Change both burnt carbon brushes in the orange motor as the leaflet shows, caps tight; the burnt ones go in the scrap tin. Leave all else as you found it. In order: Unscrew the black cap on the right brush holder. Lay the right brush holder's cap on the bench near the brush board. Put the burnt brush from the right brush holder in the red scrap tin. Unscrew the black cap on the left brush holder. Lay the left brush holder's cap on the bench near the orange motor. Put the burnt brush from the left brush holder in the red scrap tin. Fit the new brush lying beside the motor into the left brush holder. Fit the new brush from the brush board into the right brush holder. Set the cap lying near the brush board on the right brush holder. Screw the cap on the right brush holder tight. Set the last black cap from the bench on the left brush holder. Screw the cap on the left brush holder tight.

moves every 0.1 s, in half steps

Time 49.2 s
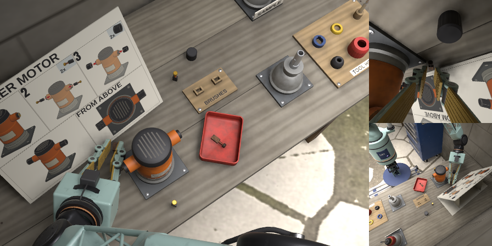C569 R465758329513564575401500517020e530615247

R502510513
R500506507
R501502503
R502500501500500500480
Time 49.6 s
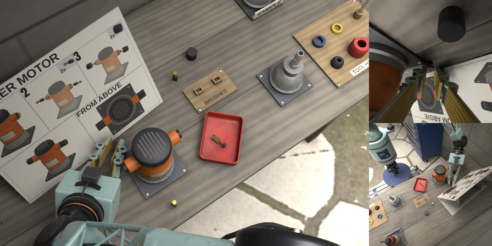C569 R465759330513564575401500517020e530616249

R500500500
hold
hold
hold
hold
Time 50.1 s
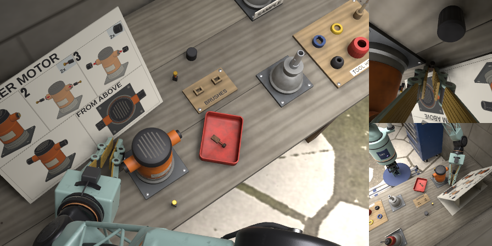C569 R465759330513564575401500517012e530616249

R500496496
R497492489
R493480477
R486470466
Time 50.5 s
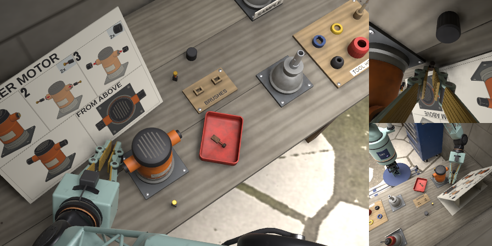C569 R464757328513564575401500517012e530615247

R475458452
R467450447
R466442444502498501500
R471434452503492502500
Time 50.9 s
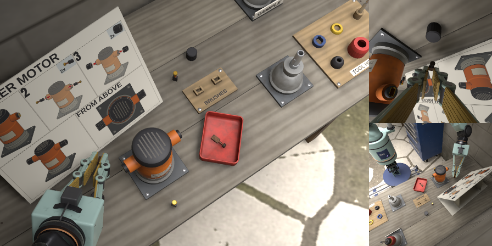C569 R457745316511564576401499515012e531610239

R485418467509484505500
R501402487509476508500
R521394501509470512500
R536394510505470510500
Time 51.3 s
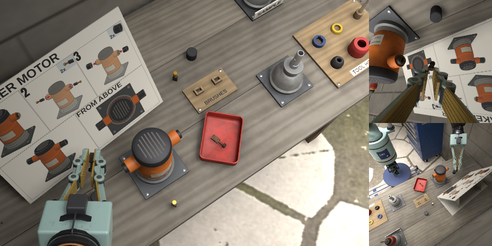C569 R459725313492558581400492496012e542592234

R555404517502474508500
R569416528500480504500
R584438535496484502500
R593458540496486500500
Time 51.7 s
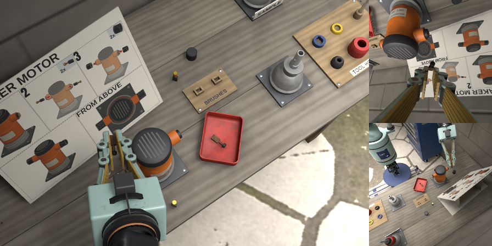C569 R474709319476558578403487479012e563569237

R602480544494490499500
R606496546493492496500
R603514546493494493500
R600528547491498492500
